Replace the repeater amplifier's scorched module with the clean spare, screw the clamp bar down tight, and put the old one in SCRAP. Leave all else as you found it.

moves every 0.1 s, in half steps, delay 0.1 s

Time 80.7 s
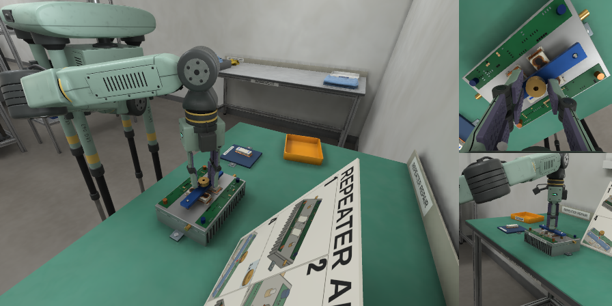C531 R488582352500600500404500472032e400538364

R500498500500614498500
R500498500500616498500e497490504
R500498500500616500500
R500500500500616500500e500506498
R500500500500616500500e500504498
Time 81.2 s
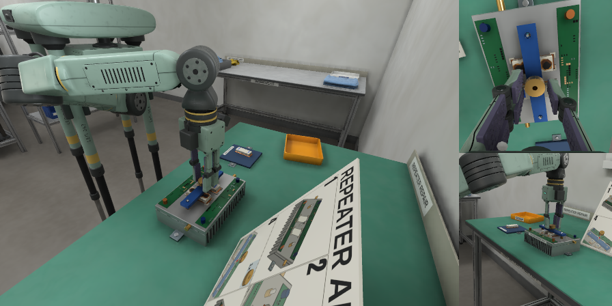C531 R488582353500600500428500569032e399532366

R500502500500616500500e498506498
R500500498500614500500e500500500
R500500500500618500500e498496502
R500498500500616500500e498502500
R500500500500618500500
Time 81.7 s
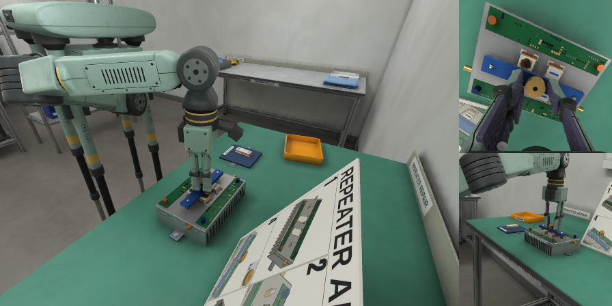C531 R488582352500600500523500597032e399532366

R500500500500616500500e500504498
R500498500500618500500e502502498
R500500502500616500500e500502500
R500500500500616500500e500500500
R500500500500616500500e500494502
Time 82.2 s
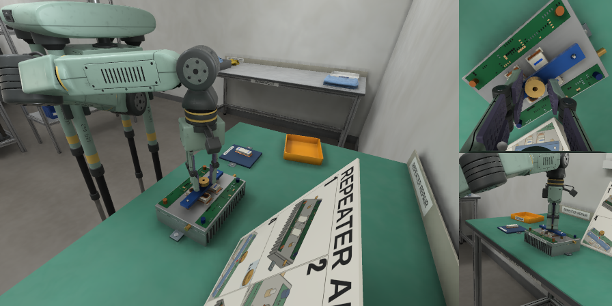C531 R488581352500600500592500538032e399532366

R500500500500614500500e500504498
R500500500500618500500
R500500500500618500500e500504498
R498500500500616500500e500502498
R500500500500614500500
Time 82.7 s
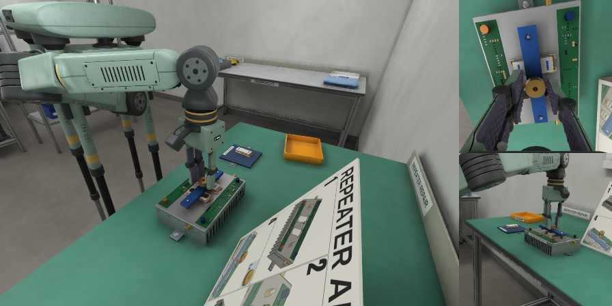C531 R488581352500600500572500431032e399532366

R500500500500592500500
R500498500500548500500
hold
R500500500
hold
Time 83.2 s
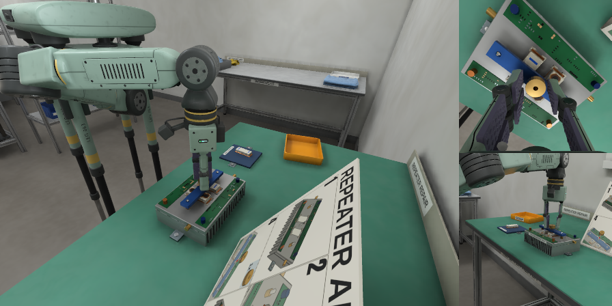C531 R488581352500600500518500402032e399529368

R500500500500500500468
R500500500
hold
hold
hold
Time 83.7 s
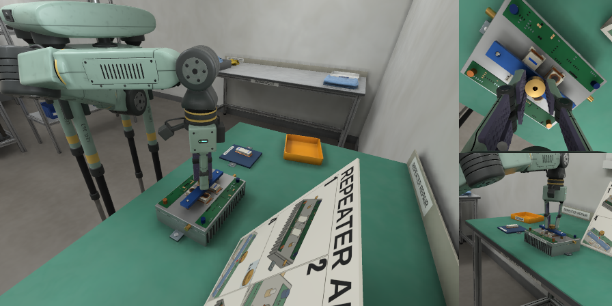C531 R488581352500600500518500402025e399529367

hold
hold
hold
R500500502500474500500
R500500502500430500500
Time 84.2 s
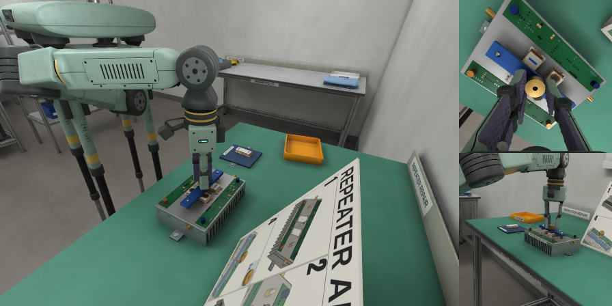C531 R488581352500600500520500402024e399529368

R500500502500396500500
R500500502500384500500e504538484
R500500502500384502500
R500500502500382500500
R500500502500382500500
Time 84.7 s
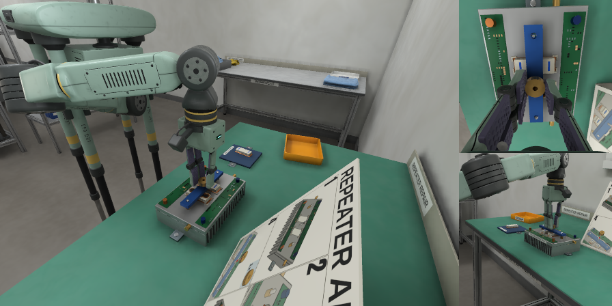C531 R488581352500600500585500448024e400536365

R500500502500382500500
R500500502500382500500
R500500502500384502500e504502499
R500500502500384502500
R500500502500382500500e500492502
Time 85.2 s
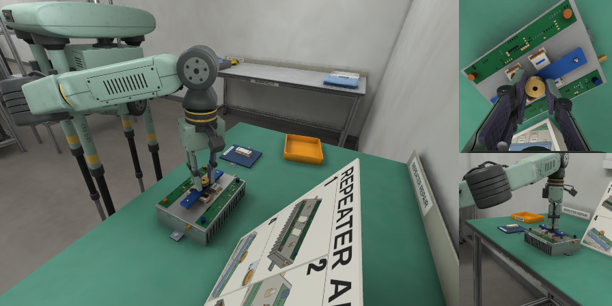C531 R488581352500600500583500556024e400542363

R500500500500382500500e500494502
R500500500500386500500
R500500500500384500500e502500500
R500500500500384500500e500494502
R500500500500382500500
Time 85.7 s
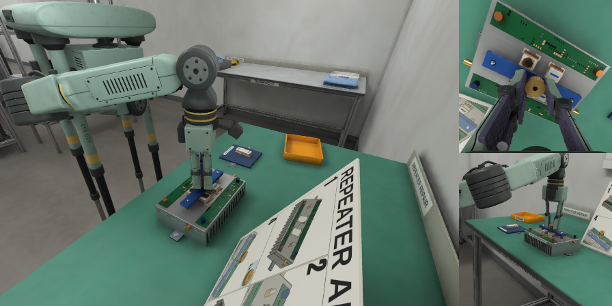C531 R488581352500600500492500600024e400542363

R500500500500384500500e500500500
R500500500500384500500e498496502
R500500500500382500500
R500502500500382500500e498496502
R500502500500382500500
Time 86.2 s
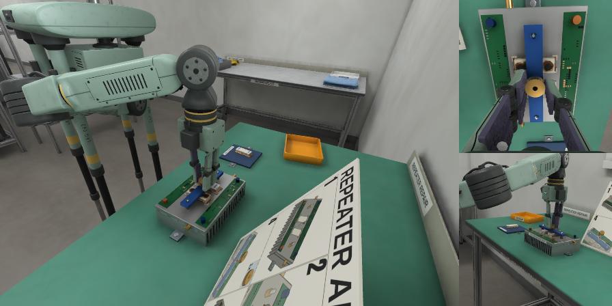C531 R488581352500600500410500543024e400542363

R502502500500384500500e502506498
R502502500500386500500e498496502
R502502502500382500500
R500502502500384500500
R500502502500382500500
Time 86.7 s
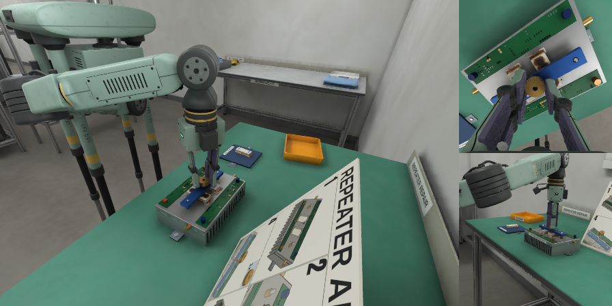C531 R488581352500600500418500443024e401541363

R500502502500384500500e505516495
R502502502500410500500e500500500
R502502502500452500500
hold
R500502502
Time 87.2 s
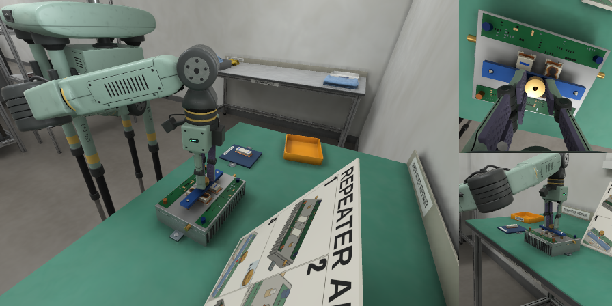C531 R488581352500600500476500403024e401544362

hold
R500502502500500500510
R500502502500500500508
hold
hold
R500500500500526500500
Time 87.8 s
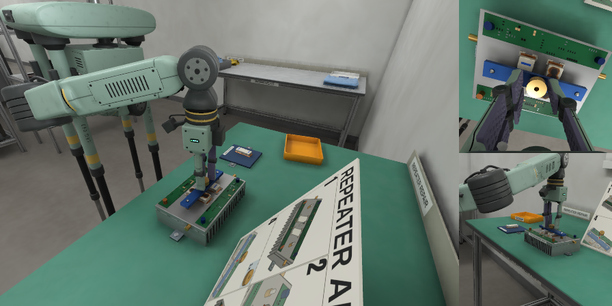C531 R488581353500600500477500403032e401544362

R500500500500570500500
R500498500500602500500
R500498500500616500500
R500500500500616500500
R500500500500616498500e494466511
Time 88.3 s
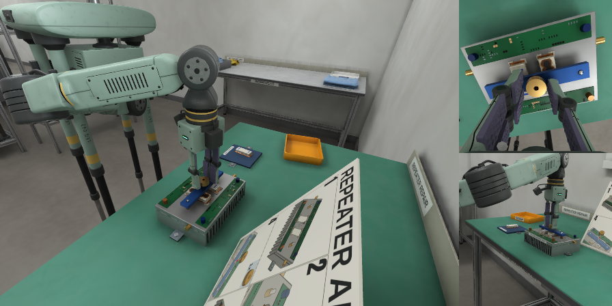C531 R488581353500600500423500436032e400540363

R500500500500616500500
R500500500500618500500
R500500500500616500500e497482508
R500498500500618498500e497494504
R500500500500614498500
